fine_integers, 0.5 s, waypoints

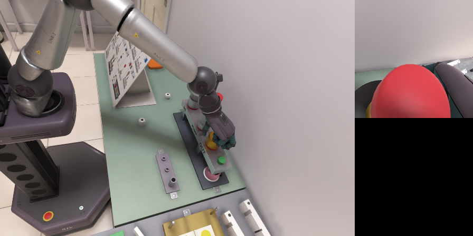R 603 -290 941, -1 3 -100, 69 -72 -2, 63, tips 15 8 125, 24 85 125, 6 85 126, -10 40 66, -21 39 60. Base. Camera 258 -582 1476, 34 56 -75, 93 -31 19
60285,-28994,94073,-28897,-11632,-47,6251,1512,786,12455,2398,8539,12534,644,8535,12566,-1004,3965,6577,-2144,3913,5972,0,0,0

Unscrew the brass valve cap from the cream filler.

60493,-29012,94562,-30497,-7491,-57,3190,1546,2476,12277,2294,7239,12419,612,7110,12340,-1008,4018,6488,-2135,3920,5921,-2,-13,2
